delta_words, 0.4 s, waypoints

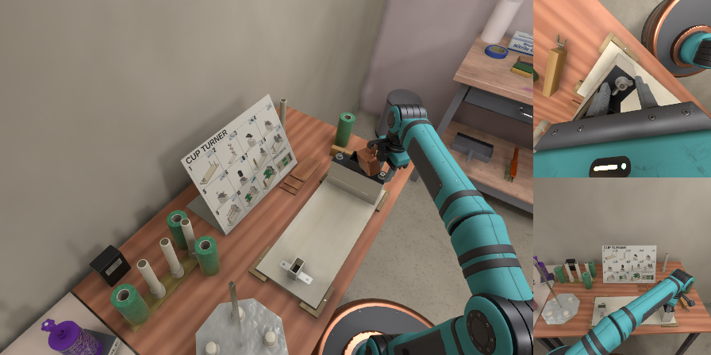R 396 793 713, 0 100 0, 30 0 -95, 44. Base. Camera 948, 1 76 65, 100 -2 0

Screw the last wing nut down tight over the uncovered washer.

R right 0 ccw 58 B500500500
